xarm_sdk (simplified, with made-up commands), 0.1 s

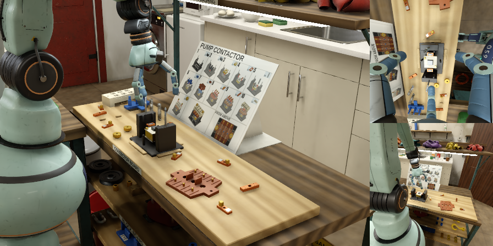R 304 3 195, 11 -17 -98, -86 47 -18, 108, tips 0 -64 147, 53 31 147, -52 30 147. Base. Camera -238 -1069 589, 48 79 -37, 86 -52 0
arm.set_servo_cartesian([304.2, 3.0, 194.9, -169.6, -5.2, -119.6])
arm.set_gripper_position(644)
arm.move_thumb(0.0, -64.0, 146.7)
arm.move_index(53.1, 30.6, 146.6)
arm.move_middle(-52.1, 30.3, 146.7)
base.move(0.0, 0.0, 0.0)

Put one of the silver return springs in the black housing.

arm.set_servo_cartesian([314.2, 19.5, 212.9, -168.0, -3.1, -120.3])
arm.set_gripper_position(536)
arm.move_thumb(0.0, -57.0, 146.7)
arm.move_index(42.1, 24.6, 146.6)
arm.move_middle(-42.1, 24.3, 146.7)
